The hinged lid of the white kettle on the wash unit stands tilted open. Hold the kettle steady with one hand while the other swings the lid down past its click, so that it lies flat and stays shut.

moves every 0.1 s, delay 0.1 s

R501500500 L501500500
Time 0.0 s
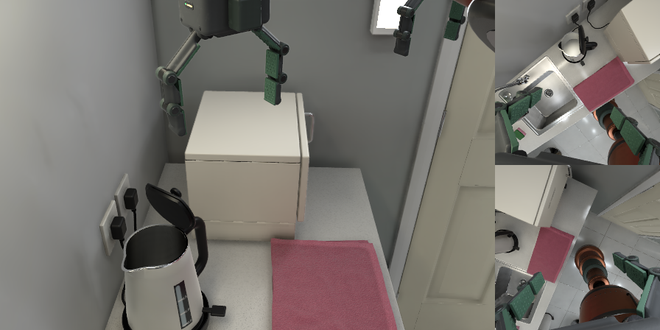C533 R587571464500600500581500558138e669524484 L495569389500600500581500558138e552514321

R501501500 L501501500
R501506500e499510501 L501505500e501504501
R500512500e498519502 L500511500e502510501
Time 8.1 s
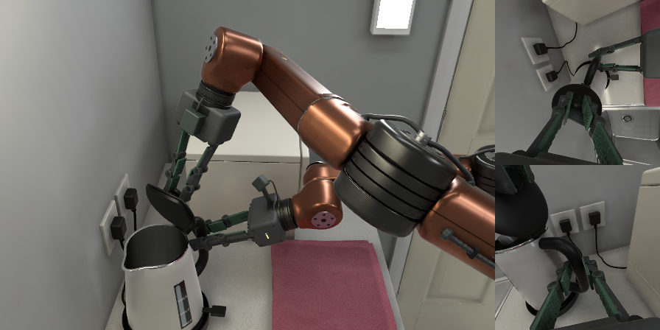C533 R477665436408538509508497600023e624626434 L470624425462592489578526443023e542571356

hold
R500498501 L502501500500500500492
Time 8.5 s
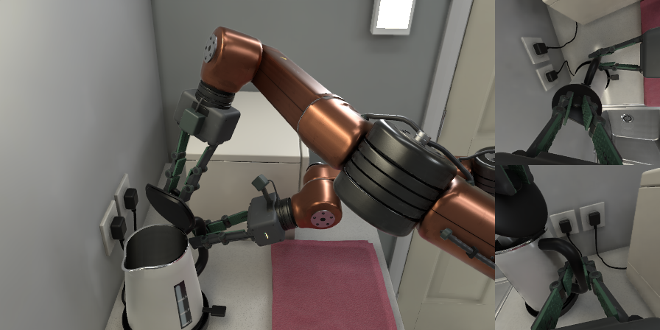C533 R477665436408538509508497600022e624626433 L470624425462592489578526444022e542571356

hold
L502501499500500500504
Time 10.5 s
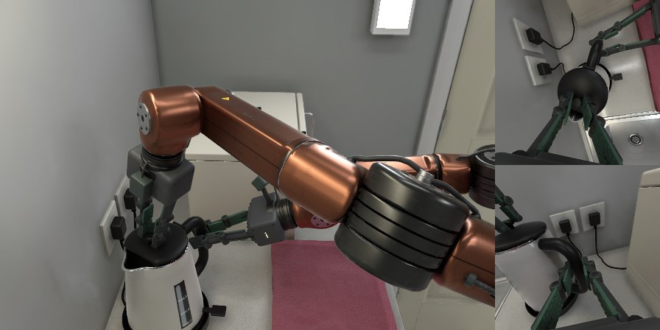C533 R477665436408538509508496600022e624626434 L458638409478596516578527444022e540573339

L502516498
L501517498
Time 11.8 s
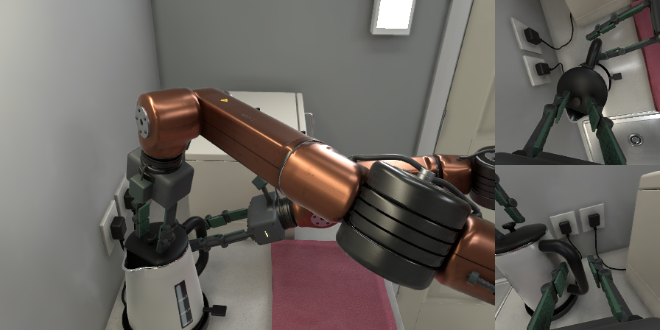C533 R477664436408537509508496600046e624626434 L459638409479597515578526444043e540573339

R511494498e503474531 L504487498
R519492499e506460541 L507477497
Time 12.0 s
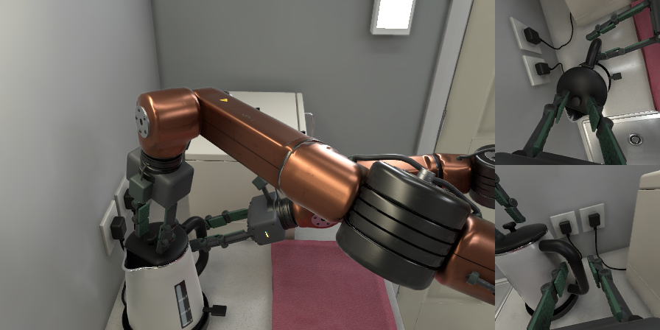C533 R477664436407537509508497600046e624625435 L459638408479597515578526444043e540573339

R528491501 L511468496
R535486501 L514461495
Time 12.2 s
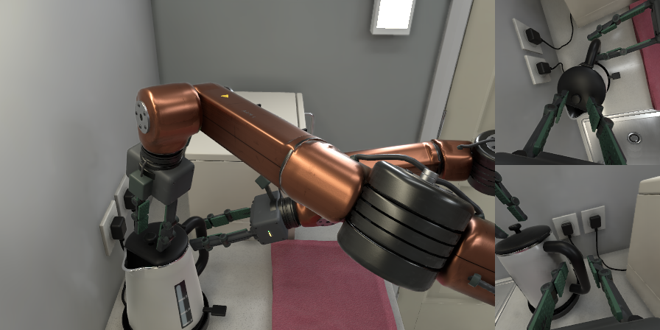C533 R480662435407536509508496600046e626615445 L460634408479597515578526444043e541571337

R539479499 L519456493
R541474498 L524454493
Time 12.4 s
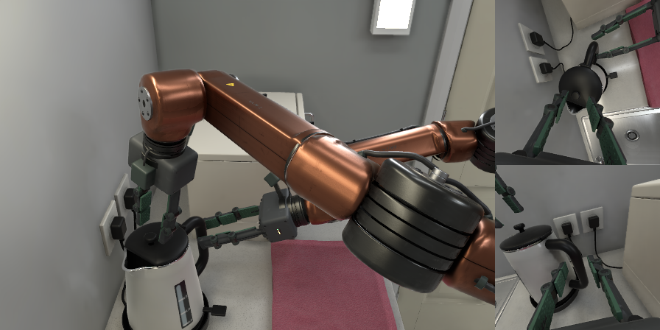C533 R486660435407536509508496600046e628607453 L462627407479596515578526444043e542570335

R535473497 L524460493
R527477497 L521470495
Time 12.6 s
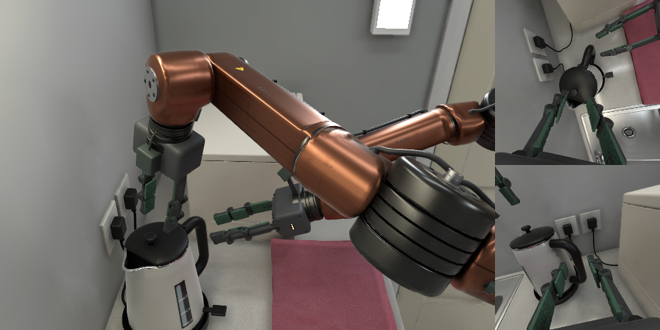C533 R492656435407537509508496600046e632600459 L466619405479596516578526444043e543568331

R515485497 L513483497
L507492499
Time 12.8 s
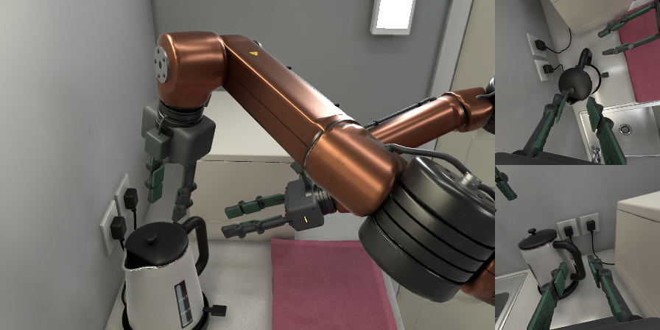C533 R496652435407537509508496600046e633598461 L469615405478596516578527444043e544567330

R502497499
hold
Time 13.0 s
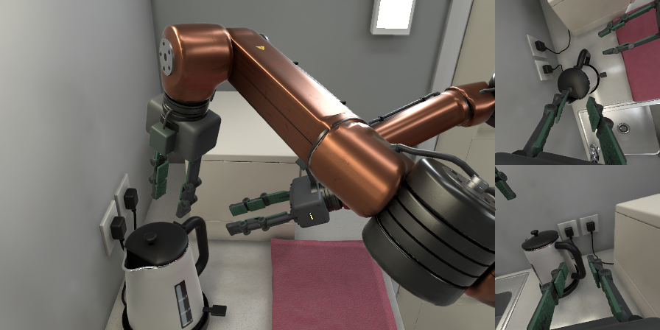C533 R498651434408537509508496600046e634597462 L470613404479596515578526444043e544567329

hold
hold
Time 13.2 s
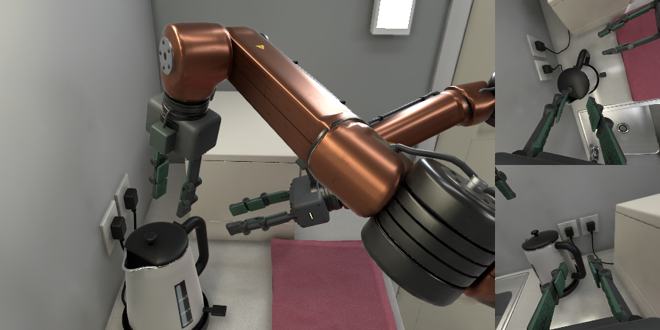C533 R498651434408537509508496600046e634596462 L470613404479597515578526444043e544567329

L500500500
hold
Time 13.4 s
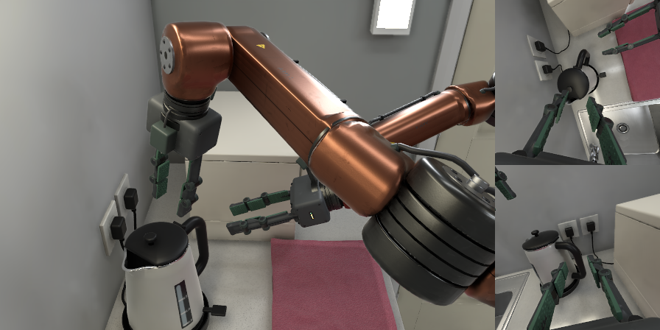C533 R498651434408537509508496600046e634596462 L470613404479597515578526444043e544567329

L500500500
hold
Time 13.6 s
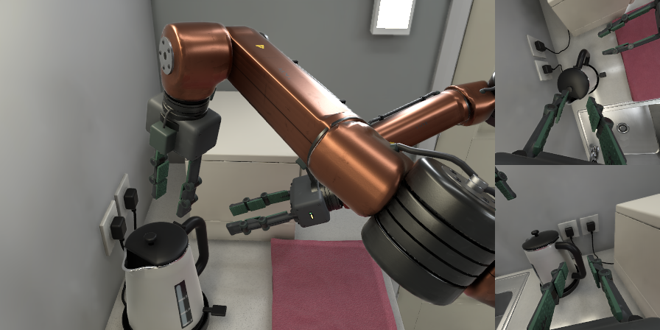C533 R498651434408537509508496600046e634596462 L470613404479597515578526444043e544567329

hold
hold
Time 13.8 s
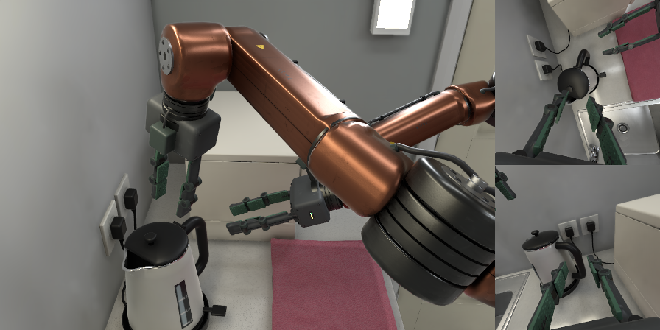C533 R498651434408537509508496600046e634596462 L470613404479597515578526444043e544567330

L500500500
hold
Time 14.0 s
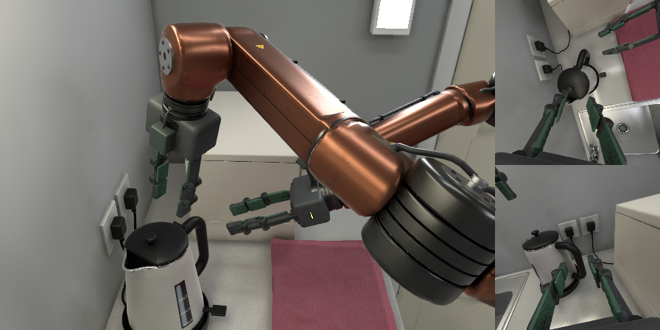C533 R498651434408537509508496600046e634596462 L470613404479597515578526444043e544567330

hold
hold
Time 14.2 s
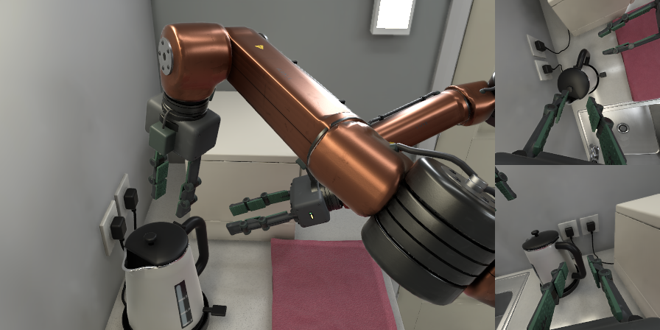C533 R498651434408537509508496600046e634596462 L470613404479597515578526444043e544567330

hold
hold
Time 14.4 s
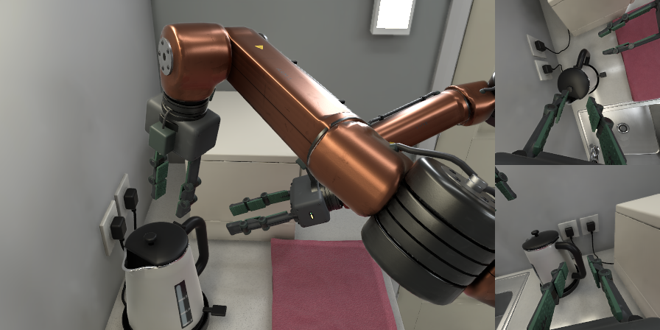C533 R498651434408537509508496600046e634596462 L470613404479597515578526444043e544567330

done
